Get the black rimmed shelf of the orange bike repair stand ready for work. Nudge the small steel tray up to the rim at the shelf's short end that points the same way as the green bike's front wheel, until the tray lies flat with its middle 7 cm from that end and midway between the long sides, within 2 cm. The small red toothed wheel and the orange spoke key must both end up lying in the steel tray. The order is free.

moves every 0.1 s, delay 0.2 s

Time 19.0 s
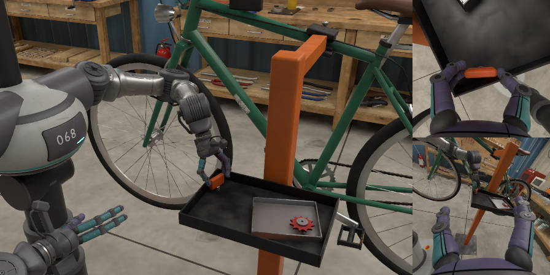C528 R455601375552507585579458455083t500450596i508549597m492549597e384571341 L503633451529591472422506438041t500527596i508476597m492474597e473599516

L501480499t500488498i500508499m500510499e503497497
L504477496t500488498i500507499m500512498
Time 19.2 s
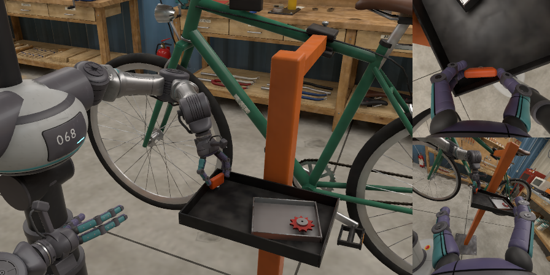C528 R455601375552507585579458455083t500450596i508549597m492549597e384571341 L503631451529591472422506438038t500525596i508478596m492473597e474598516

L507479494i500505499m500514497
L505487496i500504499m500516497
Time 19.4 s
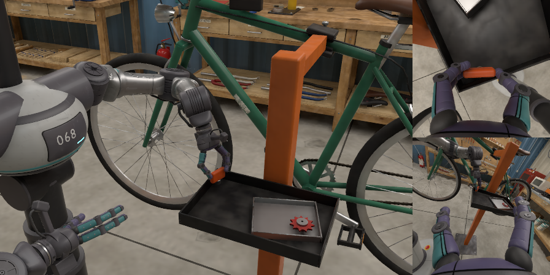C528 R455601375552507585579458455083t500450596i508549597m492549597e384571341 L504626450529591472422506438034t500523596i508483596m492473597e475597514

L502495498
hold
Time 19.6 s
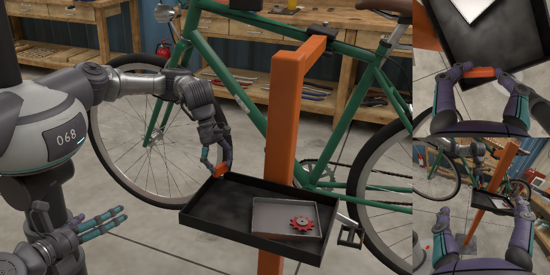C528 R455601375552507585579458455083t500450596i508549597m492549597e384571341 L505623449529591472422506438032t500523596i508485595m492473597e476597513

hold
L505500496500497499500m500513498
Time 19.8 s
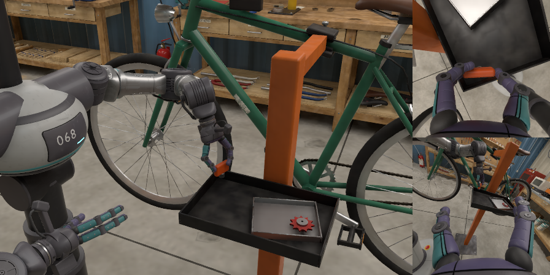C528 R455601375552507585579458455083t500450596i508549597m492549597e384571341 L505623449529591472422506438032t500523596i508486595m492473597e476596512

L512500491500493498500t500492499i500499501
L519500487500488496500t500493499i500498501m500512499
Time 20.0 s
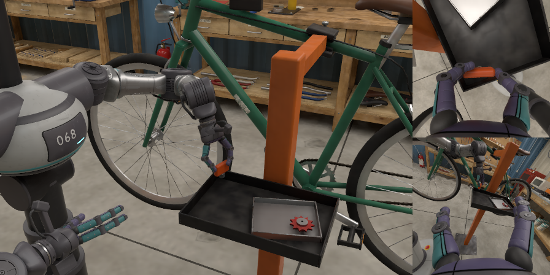C528 R455601375552507585579458455083t500450596i508549597m492549597e384571341 L506623448530591473423506436032t500523596i508486595m492473597e477597511

L523500484500485494500m500511499
L523500483500483494500t500493499
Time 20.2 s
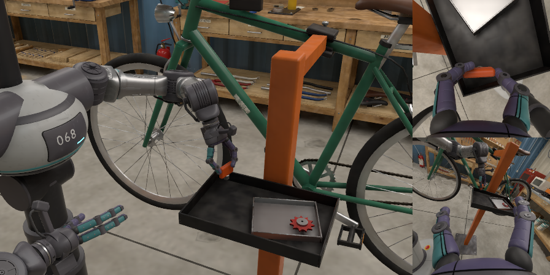C528 R455601375552507585579458455083t500450596i508549597m492549597e384571341 L510623446535590475429508430033t500523596i508485595m492473597e479597507

L523499483499483493500t500494499i500498500e508505472
L522499484498483493500
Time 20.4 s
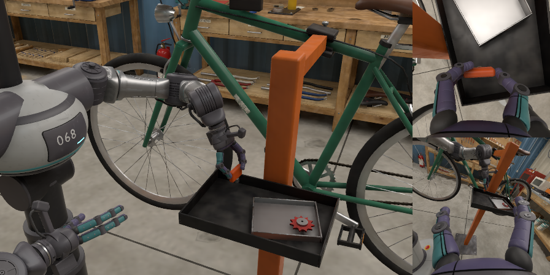C528 R455601375552507585579458455083t500450596i508549597m492549597e384571341 L516623442542589480439511422033t500523596i508485596m492472597e481598502

L521500484498483492500
L521500484498484492500
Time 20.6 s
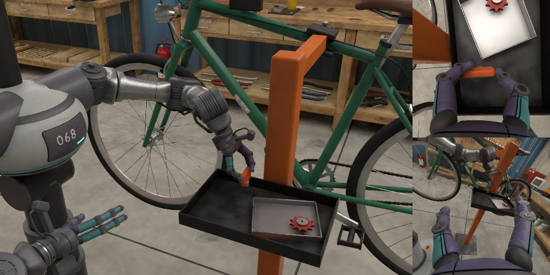C528 R455601375552507585579458455083t500450596i508549597m492549597e384571341 L521623438548586485450513414034t500523596i508484596m492473597e482599496

L522500484497484492500
L522500484496484491500
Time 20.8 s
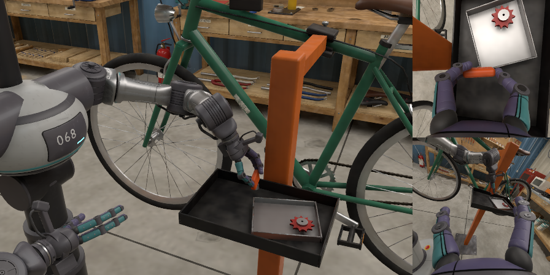C528 R455601375552507585579458455083t500450596i508549597m492549597e384571341 L526623435555583490462515409034t500523596i508483596m492473597e483599490

L523501483496484491500
L523508483496485491500
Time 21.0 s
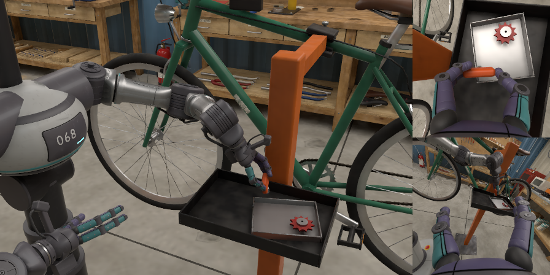C528 R455601375552507585579458455083t500450596i508549597m492549597e384571341 L531623432561579495475514404034t500523596i508483596m492473597e484599484

L520516485496486491500
L509522490497491494500
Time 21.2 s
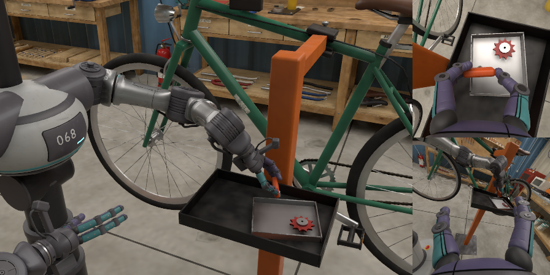C528 R455601375552507585579458455083t500450596i508549597m492549597e384571341 L536624428566575501487512402034t500523596i508483596m492473597e484599477

L498524494
L492519498e496513499
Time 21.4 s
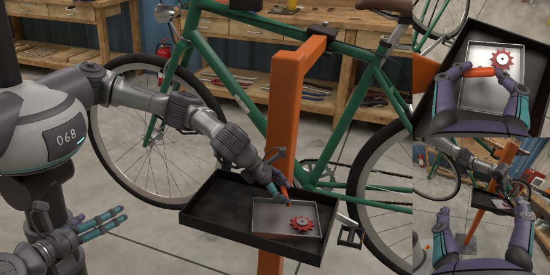C528 R455601375552507585579458455083t500450596i508549597m492549597e384571341 L539629425570571504495510401034t500523596i508483596m492473597e482601473

L490512499500500499500
L490510500
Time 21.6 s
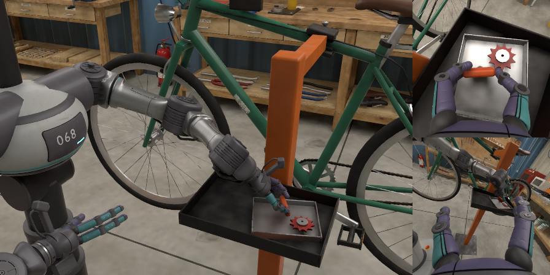C528 R455601375552507585579458455083t500450596i508549597m492549597e384571341 L537633425570571504496510401034t500523596i508483596m492473597e482604472

L492510500
L496507500
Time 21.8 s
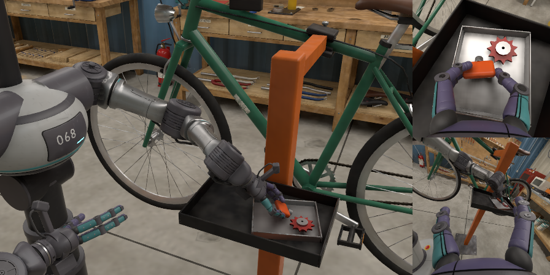C528 R455601375552507585579458455083t500450596i508549597m492549597e384571341 L535636425571571504496510401033t500523596i508483596m492474597e481605473

hold
Lt500496499i500498501m500507499
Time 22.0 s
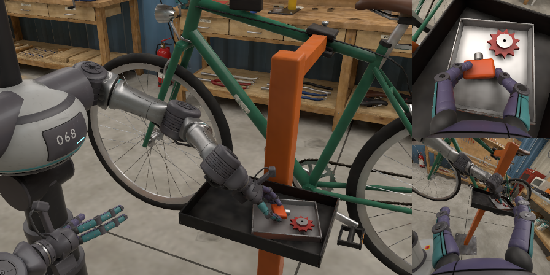C528 R455601375552507585579458455083t500450596i508549597m492549597e384571341 L534637425571570504496510401033t500523596i508483595m492474597e481606473

hold
Lt500497499i500499500m500506499
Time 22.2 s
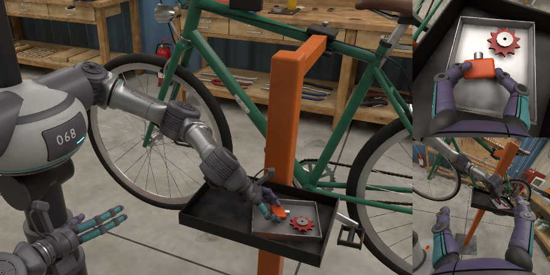C528 R455601375552507585579458455083t500450596i508549597m492549597e384571341 L534637425571570504496510401034t500523596i508483595m492473597e481606473

Lt500499500m500503500
L500501500t500500501m500501500
Lt500501500m500500501
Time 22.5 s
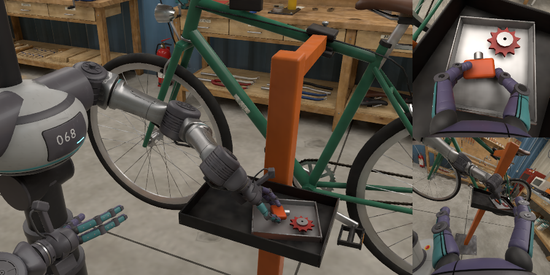C528 R455601375552507585579458455083t500450596i508549597m492549597e384571341 L534637425571570504496510401035t500524596i508483595m492472597e481606473

Li500498500m500499500
Lt500501500
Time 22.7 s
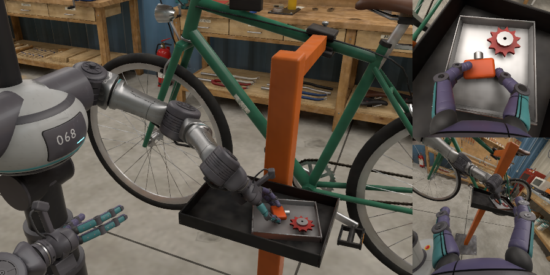C528 R455601375552507585579458455083t500450596i508549597m492549597e384571341 L534638424571571504496510401036t500525597i508483595m492471597e481606473

L500499501t500503500i500496501m500498500
L500498501t500506500i500491501m500494500
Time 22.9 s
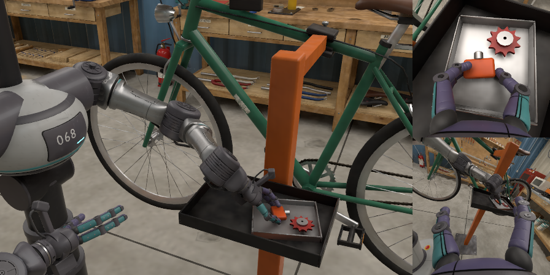C528 R455601375552507585579458455083t500450596i508549597m492549597e384571341 L534638424571571504496510401038t500525596i508482595m492471598e481606473

L500496500500500501500t500506499i500489501m500495499
L499492499500501502500t500505500i500490501m500497499
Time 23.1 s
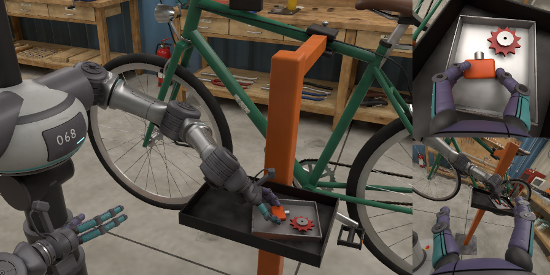C528 R455601375552507585579458455083t500450596i508549597m492549597e384571341 L534637425571571504496510401042t500527596i508479596m492469598e481606474

L497487498499502504500m500500499
L492486496498504508500m500501500
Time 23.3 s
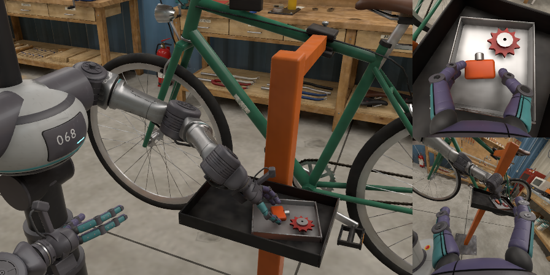C528 R455601375552507585579458455083t500450596i508549597m492549597e384571341 L534636424570572504495510401050t500531596i508472596m492466597e481605473

L487487494498506510500m500502500
L486491494498505509500
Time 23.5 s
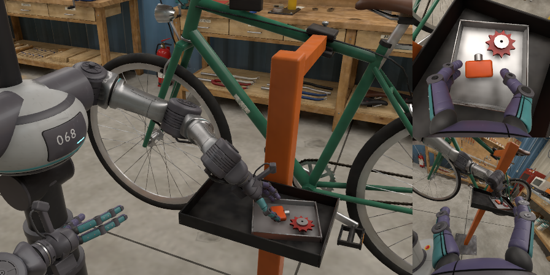C528 R455601375552507585579458455083t500450596i508549597m492549597e384571341 L532633424566575501492508401053t500532596i508469597m492467597e482604474

L489496495498503507500
L494499496
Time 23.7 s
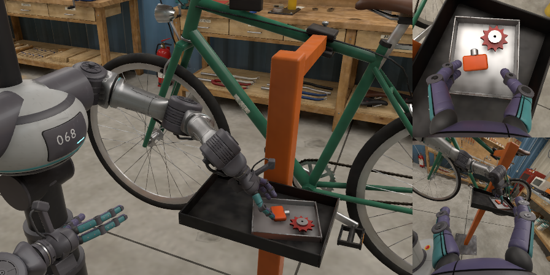C528 R455601375552507585579458455083t500450596i508549597m492549597e384571341 L529631422560580497487506401053t500532596i508469597m492468597e482603474

hold
L499500500
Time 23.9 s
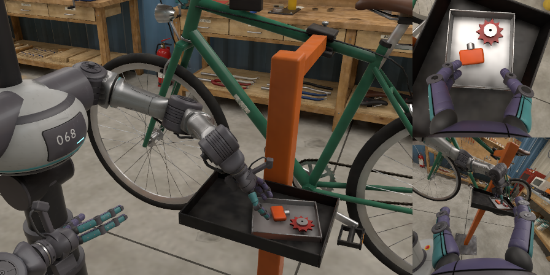C528 R455601375552507585579458455083t500450596i508549597m492549597e384571341 L528631421558582496486505401052t500532596i508469597m492468597e482603474

hold
L500500500500501501500t500499500i500502500m500502500
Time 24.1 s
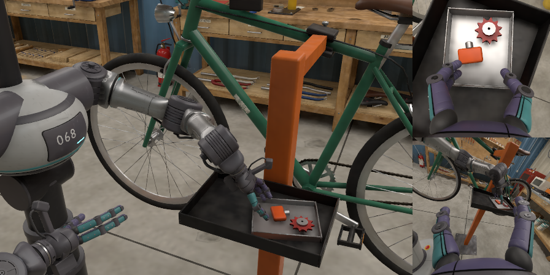C528 R455601375552507585579458455083t500450596i508549597m492549597e384571341 L527631421558582496486505401052t500532596i508469597m492468597e482603474

L499502499500501502500t500495500i500505500m500505500
L497504498499501503500t500492500i500509500m500508500
L497506498499502505500t500489500i500511500m500511500
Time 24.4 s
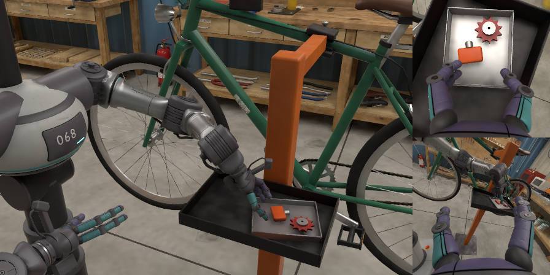C528 R455601375552507585579458455083t500450596i508549597m492549597e384571341 L527631421557582495485505401051t500532596i508470597m492469597e482603474

L498507498499503505500t500491500i500512500m500512500
L498507499498503505500t500491500i500511500m500512500
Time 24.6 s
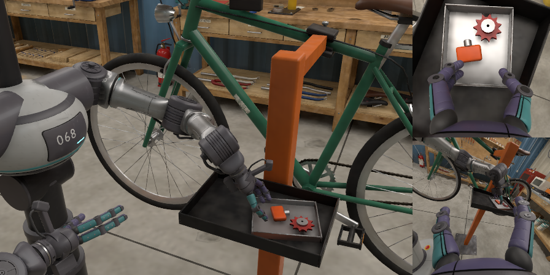C528 R455601375552507585579458455083t500450596i508549597m492549597e384571341 L527632420554584494484503401042t500527596i508475597m492473597e482603474

L499507500498502505500i500505500m500505500
L500507500t500494500i500505500m500505500
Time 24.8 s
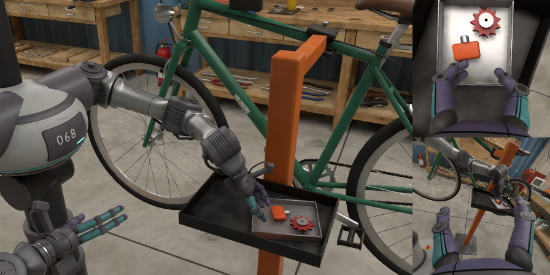C528 R455601375552507585579458455083t500450596i508549597m492549597e384571341 L526634420551586492482502402029t500521596i508481597m492480597e482603474

L499506500500501501500t500498500i500501500m500501500
L494503502t500494498i500505499m500505499
